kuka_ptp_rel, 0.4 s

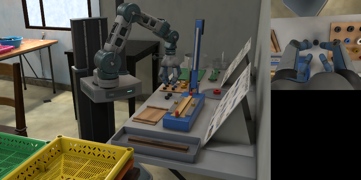R joints 16 -105 21 105 0 54 5, 225 335 95, 0 0 -100, 11 99 0, 40, tips 0 -29 158, 30 0 158, 0 29 158, -29 0 157. Torso joints 533. Base. Camera 1571 -578 613, -84 43 -33, 46 89 -2

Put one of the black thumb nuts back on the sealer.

PTP_REL {A1 0.00, A2 0.08, A3 4.80, A4 2.08, A5 -0.03, A6 -6.90, A7 -0.03}
GRIP(40.2)
